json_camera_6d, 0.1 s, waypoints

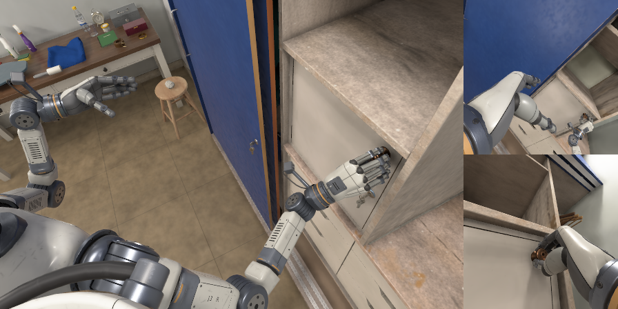R 339 1 661, 87 -47 16, 2 -30 -95, 13, tips 14 29 124, 20 58 125, 2 57 125, -12 51 122, -28 54 109. L -276 -144 706, 97 22 -5, -22 80 -56, 96, tips 15 12 123, 21 -106 124, 4 -106 125, -13 -107 122, -28 -104 102. Camera 984, -15 -59 -79
{"right": {"position": [0.339, 0.001, 0.661], "rotation": [-0.492, -0.833, 0.253, 0.015, -0.299, -0.954], "gripper": 0.013, "thumb": [0.014, 0.029, 0.124], "index": [0.020, 0.058, 0.125], "middle": [0.002, 0.057, 0.125], "ring": [-0.012, 0.051, 0.122], "little": [-0.028, 0.054, 0.109]}, "left": {"position": [-0.276, -0.144, 0.706], "rotation": [0.082, -0.556, -0.827, -0.216, 0.800, -0.559], "gripper": 0.096, "thumb": [0.015, 0.012, 0.123], "index": [0.021, -0.106, 0.124], "middle": [0.004, -0.106, 0.125], "ring": [-0.013, -0.107, 0.122], "little": [-0.028, -0.104, 0.102]}}

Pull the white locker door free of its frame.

{"right": {"position": [0.337, 0.002, 0.658], "rotation": [-0.499, -0.832, 0.243, 0.027, -0.295, -0.955], "gripper": 0.000, "thumb": [0.020, 0.069, 0.105], "index": [0.020, 0.035, 0.114], "middle": [0.005, 0.044, 0.119], "ring": [-0.012, 0.052, 0.122], "little": [-0.028, 0.054, 0.109]}, "left": {"position": [-0.276, -0.144, 0.705], "rotation": [0.082, -0.555, -0.828, -0.216, 0.801, -0.559], "gripper": 0.096, "thumb": [0.015, 0.012, 0.123], "index": [0.021, -0.106, 0.124], "middle": [0.004, -0.106, 0.125], "ring": [-0.013, -0.107, 0.122], "little": [-0.028, -0.104, 0.102]}}
